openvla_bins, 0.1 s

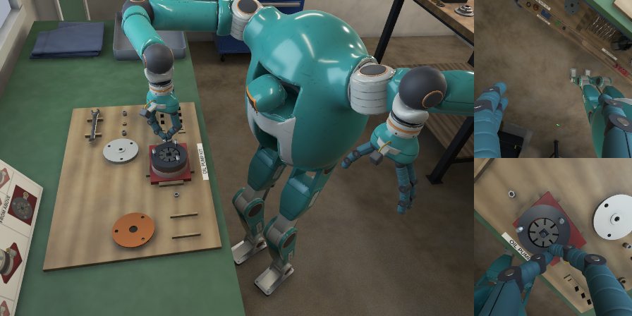R -200 -70 1049, -5 71 70, -91 -33 27, 7, tips 0 -8 146, 12 2 143, -12 31 147. L 290 52 778, -8 72 69, -65 -56 51, 126, tips 0 75 145, 12 -74 147, -12 -74 147. Base. Camera 822, 7 -72 -69

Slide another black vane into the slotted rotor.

129 128 129 127 138 138 0 128 128 128 128 128 128 128 128 128 128 128 128 128 128 128 255 128 128 128 128 128 128 128 128 128 128 128 128
